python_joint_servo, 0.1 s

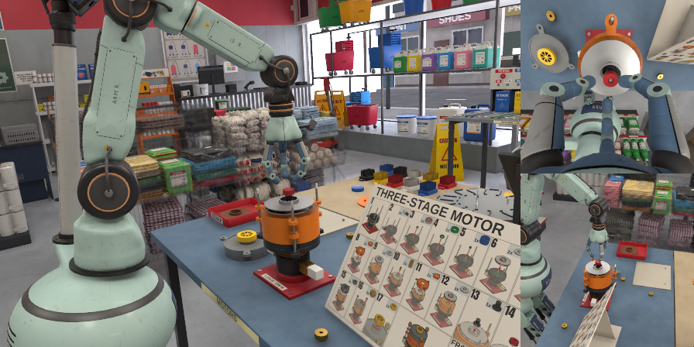R joints 12 1 114 2 57 107, 374 -79 1074, 0 0 -100, -51 -86 0, 40, tips 0 -28 146, 24 14 147, -24 14 147. Torso joints 273. Base. Camera -186 -898 1327, 50 83 -24, 85 -53 -8
arm.servo_j([0.212, 0.025, 1.985, 0.035, 0.995, 1.872])
arm.gripper.move(0.040)
arm.move_thumb(0.000, -0.028, 0.146)
arm.move_index(0.024, 0.014, 0.147)
arm.move_middle(-0.024, 0.014, 0.147)
torso.move(0.273)
base.move(0.000, 0.000, 0.000)

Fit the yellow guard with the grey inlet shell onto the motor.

arm.servo_j([0.121, -0.007, 1.983, 0.020, 1.027, 1.744])
arm.gripper.move(0.074)
arm.move_thumb(0.000, -0.045, 0.146)
arm.move_index(0.039, 0.023, 0.146)
arm.move_middle(-0.039, 0.023, 0.147)
